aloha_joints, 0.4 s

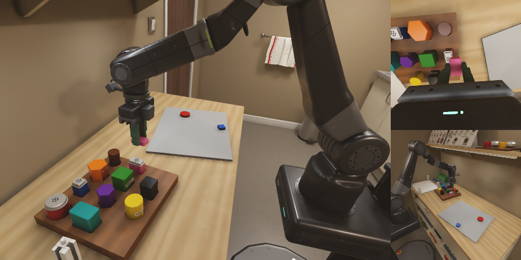R joints -9 44 71 0 65 17, 633 23 136, 0 0 -100, -14 -99 0, 28. Torso joints 499. Camera 384 537 497, 13 -86 -50, -98 -20 8
[-0.154, 0.775, 1.242, -0.002, 1.127, 0.298, 0.25, 0.499]

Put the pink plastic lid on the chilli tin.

[-0.197, 0.805, 1.235, -0.002, 1.104, 0.349, 0.15, 0.499]
